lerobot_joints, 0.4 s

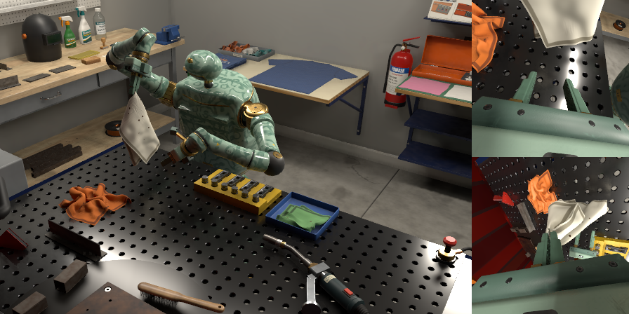R joints 150 26 -80 91 -118 120 -63, 519 -82 363, 53 13 -84, -85 1 -53, 3. L joints 88 46 -56 109 133 -82 -9, 518 81 114, 0 -77 -64, -100 0 0, 50. Torso joints 173. Base. Camera 1786 1235 1026, -74 -49 -47, -56 83 1
{"right_j1.pos": 149.8, "right_j2.pos": 26.4, "right_j3.pos": -80.1, "right_j4.pos": 91.3, "right_j5.pos": -117.9, "right_j6.pos": 120.0, "right_j7.pos": -63.0, "right_grip.pos": 3, "left_j1.pos": 88.2, "left_j2.pos": 46.4, "left_j3.pos": -56.4, "left_j4.pos": 109.0, "left_j5.pos": 133.5, "left_j6.pos": -82.1, "left_j7.pos": -8.8, "left_grip.pos": 46, "t1.pos": 172.6, "forward.pos": 0.0, "left.pos": 0.0, "turn_left.pos": 0.0}

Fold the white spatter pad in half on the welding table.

{"right_j1.pos": 150.8, "right_j2.pos": 25.1, "right_j3.pos": -81.6, "right_j4.pos": 89.9, "right_j5.pos": -119.1, "right_j6.pos": 121.4, "right_j7.pos": -60.7, "right_grip.pos": 5, "left_j1.pos": 89.8, "left_j2.pos": 46.9, "left_j3.pos": -57.1, "left_j4.pos": 111.9, "left_j5.pos": 129.4, "left_j6.pos": -79.5, "left_j7.pos": -2.7, "left_grip.pos": 51, "t1.pos": 172.6, "forward.pos": -0.1, "left.pos": -0.3, "turn_left.pos": 0.0}
